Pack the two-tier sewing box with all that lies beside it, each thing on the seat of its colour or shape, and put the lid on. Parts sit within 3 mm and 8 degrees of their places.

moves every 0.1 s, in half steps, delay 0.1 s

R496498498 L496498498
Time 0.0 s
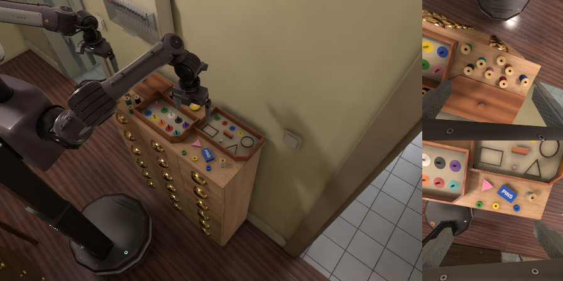C556 R479705423500600500590500456110e423631370 L382711496500600500410500544110e305621466

B500497499
B498491495
B496481490
B494472486
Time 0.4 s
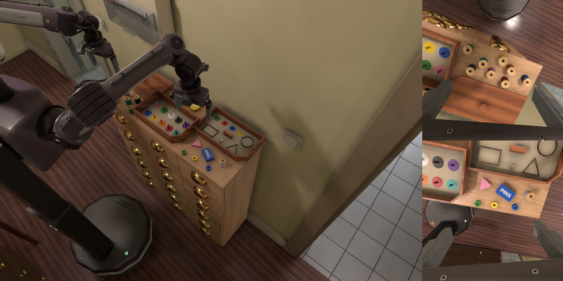C556 R480704421500600499589500455110e424631369 L384711494500600500410500545110e306621465

B493465482
B492459479
B491454477
B490452476
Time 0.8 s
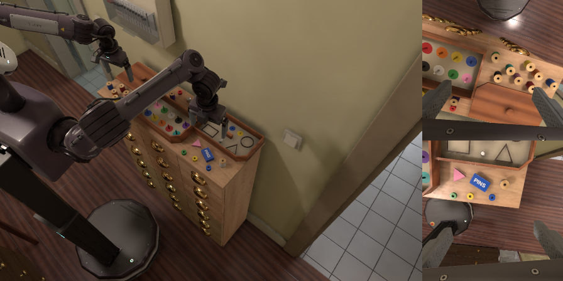C556 R495705400500600500587500450110e434631354 L404711479500600500413500550110e322621456

B490452475
B490453476
B491456477
B492461480
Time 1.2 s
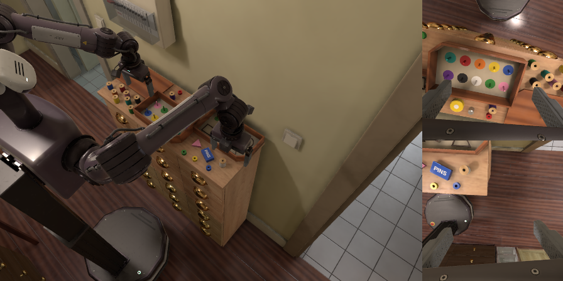C556 R512705373500600500583500444110e448631332 L427711459500600500417500556110e343621443

B493467483
B495474487
L493500504 B497482491
B499492496
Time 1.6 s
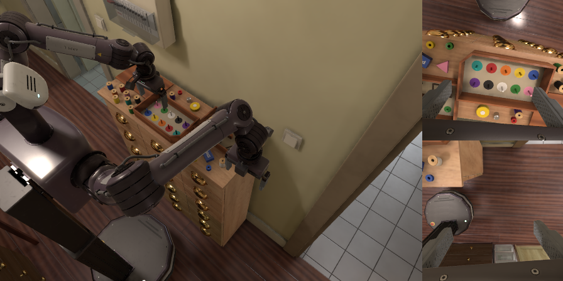C556 R522705355500600500580501440110e456631316 L441711445500600500420499560110e357621432

hold
hold
hold
hold
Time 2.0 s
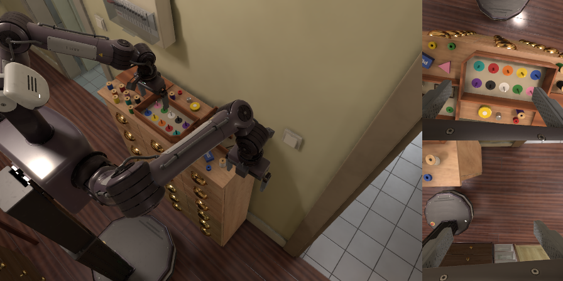C556 R521704355500600500580500440110e457631314 L440711446500600500420500560110e359621431

hold
hold
hold
hold
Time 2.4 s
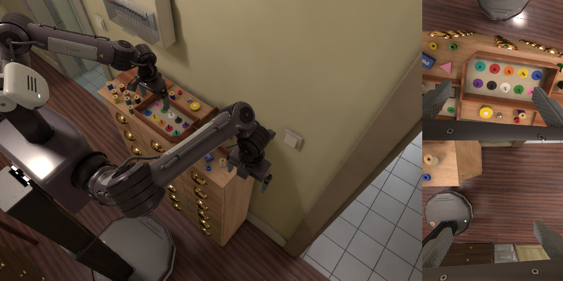C556 R522705354500600500580500439110e457631314 L442711444500600500420500560110e359622430

hold
L484508509500494500460
L476518516500486500460
L467530527500478500460
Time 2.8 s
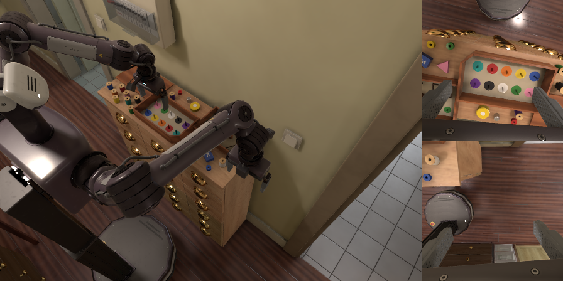C556 R522704354500600500580500440110e457631314 L439713446500600500417500556110e358621432

L456538537500470500500
L448544544500466500460
L445544544500466500460e479514557
L447544542500466500467e478524571
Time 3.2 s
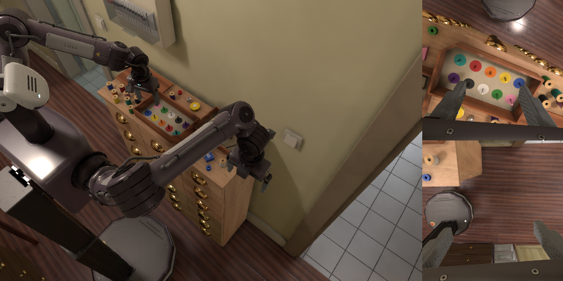C556 R522705354500600500580500440110e457631314 L429723455500600500406500534070e353623442

L448544544501466499500e476530572
L448546544501466499500e475530565
L448546541500466500500e476532560
L448544541500466500500e473540562
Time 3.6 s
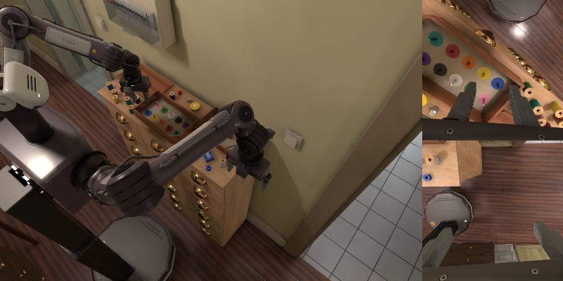C556 R522704354500600500580500440110e457631314 L418733465500600500400500508038e347629457

L447544542500466500500e468548563
L448544544500466500500e466552560
L448546544500466500500e466556558
L448544544500466500500e462560553
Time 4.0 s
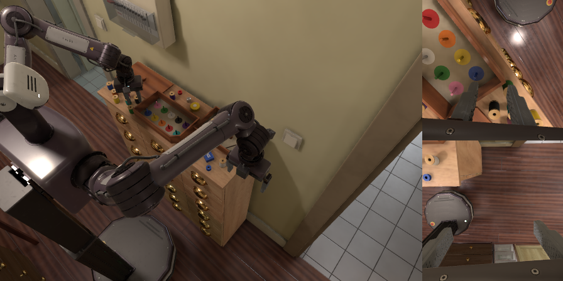C556 R522704354500600500580500440110e457631314 L407744475500600499402500482038e338641470

L451544541501466501500e462562548
L460550530501474501500e472566544
L473554521501482499500e484562536
L485544511e493548525
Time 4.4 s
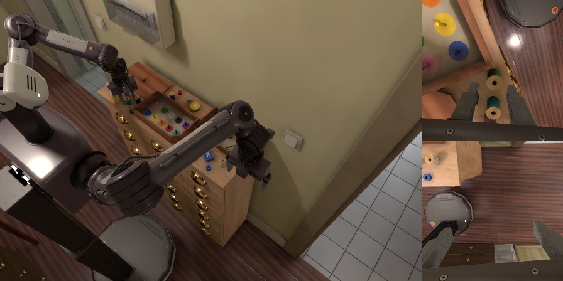C556 R522704354500600500580500439110e457631314 L399755483500600500407500462038e330655480

L491528502e504530513
L499512499500500500500e505514506
L499502499
hold
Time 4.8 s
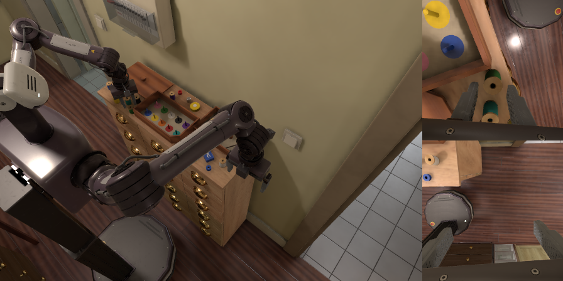C556 R522705354500600500580500440110e457631314 L399759483500600500408500461038e330659482

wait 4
L496498498
hold
hold
hold
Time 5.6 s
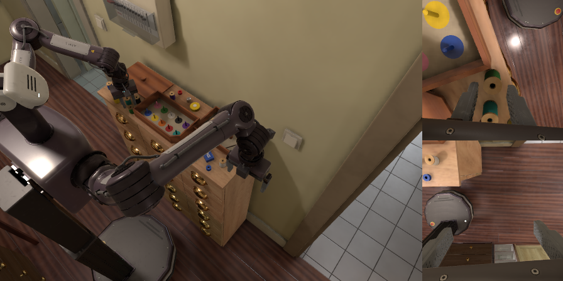C556 R522705354500600500580500439110e457631314 L398759483500600500408500461038e330659482

L496516498
L496532498
L497536500
L496528501
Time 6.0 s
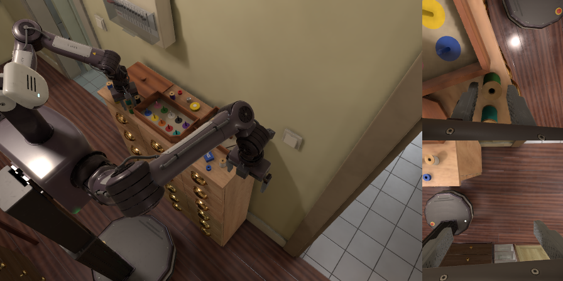C556 R522705354500600500580500440110e457631314 L398763483500600500408500461038e331660483

L497514500
L496504498
hold
L496498498500500500485
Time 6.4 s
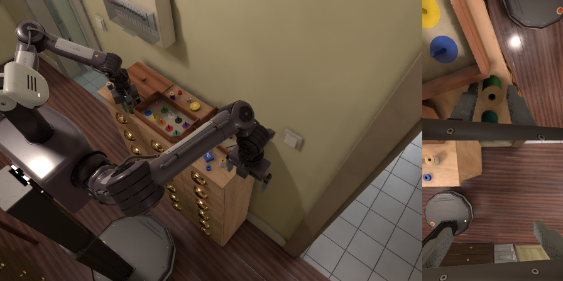C556 R522705354500600500580500440110e457631314 L398767483500600500408500461038e331662483

hold
hold
hold
hold
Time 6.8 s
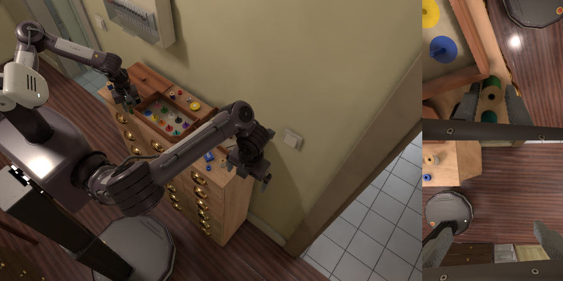C556 R522705354500600500580500440110e457631314 L398766483500600500408500461027e332662483

hold
R496498498 L497496500
L497484500
L497464500
L499438499
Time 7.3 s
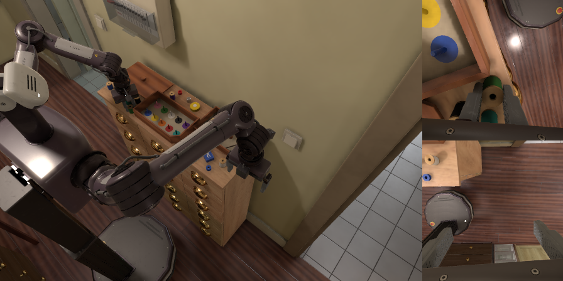C556 R522705354500600500580500440110e457631314 L398765483500600500408500461025e331662483

L501420499
L523428498
L550448498500498500500
L578472500500496500500
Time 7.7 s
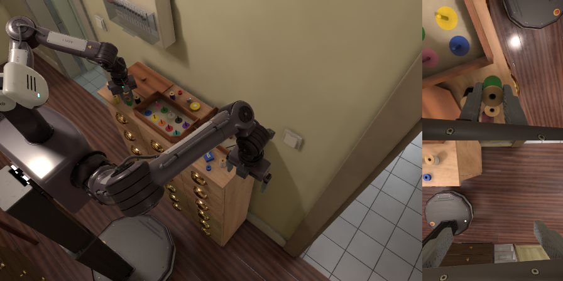C556 R522704354500600500580500440110e457631314 L400750483500600500408500461025e330655480

L596490500501496501500
L603496499500496500500
L601496496501496499500
L585506496501496499500
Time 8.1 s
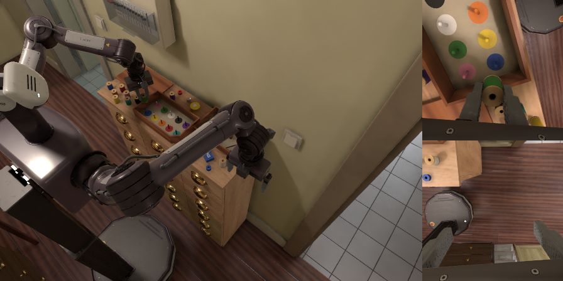C556 R522705354500600500580500440110e457631314 L424746483500600500409499458025e355655475

L565516498
L537522499
L517522501
L504514502
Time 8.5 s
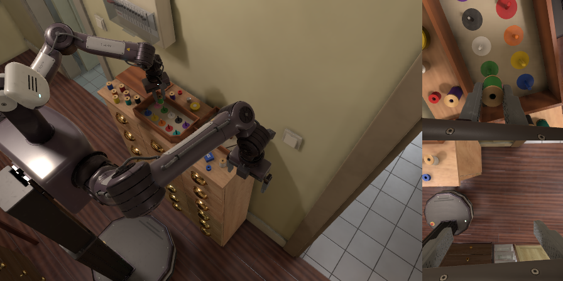C556 R522705354500600500580500439110e457631313 L437750482500600500410500457025e366659472

L497504500
hold
hold
hold
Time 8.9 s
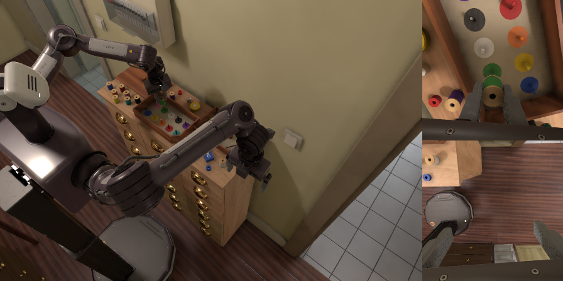C556 R522704354500600500580500440110e457631313 L438752482500600500410500457025e366660472

hold
L496518501
L496538501500498500500
L497544500
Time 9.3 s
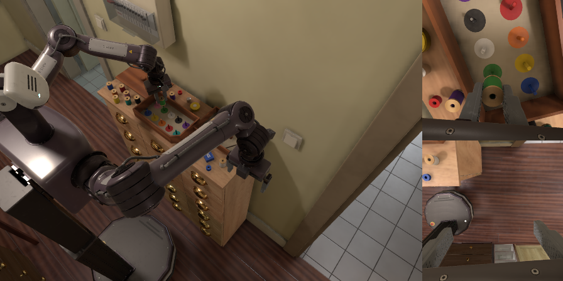C556 R522705354500600500580500439110e457631313 L438753482500600500410500457025e366660472

L497540500
L496534498
L496524498500500500512
L494512500
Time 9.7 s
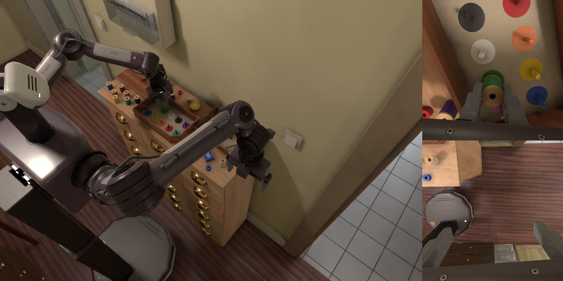C556 R522705354500600500580500440110e457631313 L438762482500600500410500456025e368665473

L496502498
hold
hold
hold
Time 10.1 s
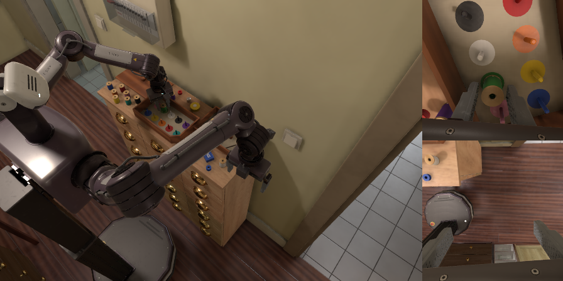C556 R522705354500600500580500440110e457631313 L438764482500600500410500456037e368666474

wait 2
L497486500
L493470501
L481454503
L464446508500496500500e466464504
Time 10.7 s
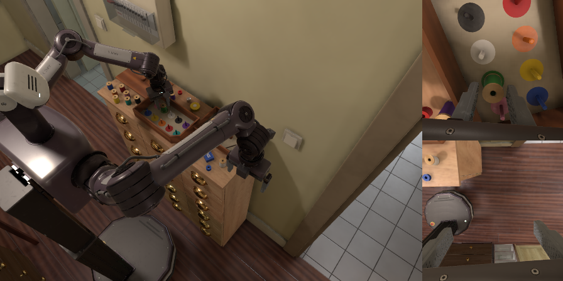C556 R522705354500600500580500440110e457631313 L437760483500600500410500456037e366663474

L441460515499492499500e448470514
L418480522500490500500
L406492528500490500500
L402496529500488500500
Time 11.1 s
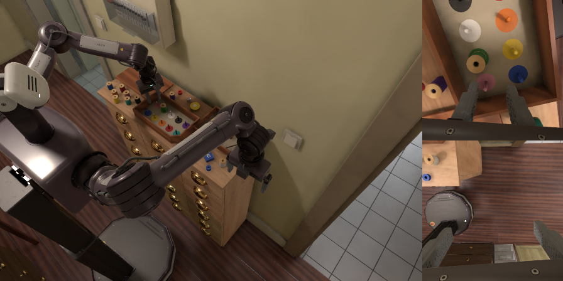C556 R522705354500600500580500440110e457631313 L424753486500600500413500451037e350658478

L401498527500488500500
L402496526500488500500
L402496526499488501500
L402496526499490501500
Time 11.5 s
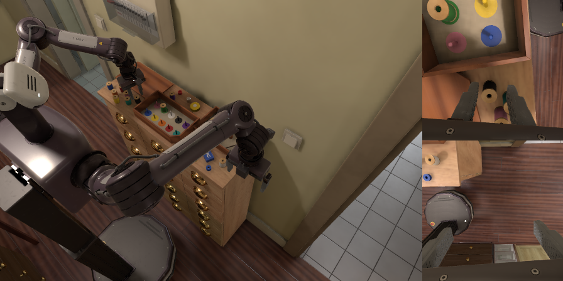C556 R522704354500600500580500440110e457631314 L405752492501600500417501444037e334658481

L405498526500490500500
L409502525500488500500e428506492
L424516520500490500500
L444530515501494501500
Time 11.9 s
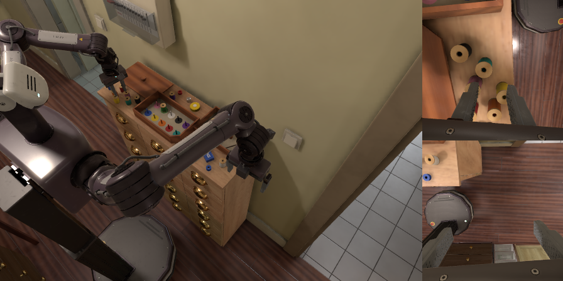C556 R522704354500600500580500440110e457631314 L382753499501600500423500436037e312660480

L470530508
L489524502500498500500
L496514498
hold
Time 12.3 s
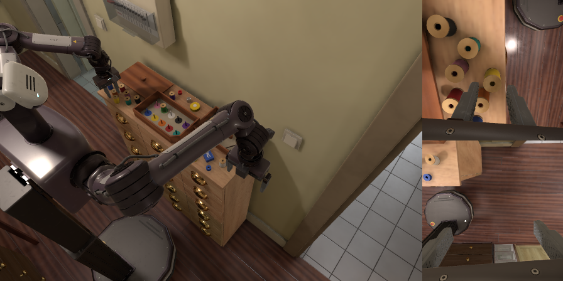C556 R522705354500600500580500440110e457631314 L376759500501600500425500434037e309663481

hold
hold
L497514500e510514508
L499532501e511528512
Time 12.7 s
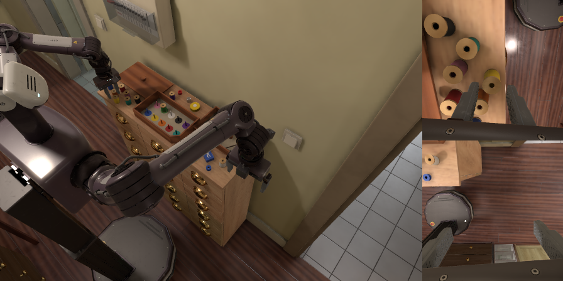C556 R522704354500600500580500439110e457631314 L376759500501600500425500434037e309663481

L497536500e509526510
L497528500500500500500
L499514499
L497504497
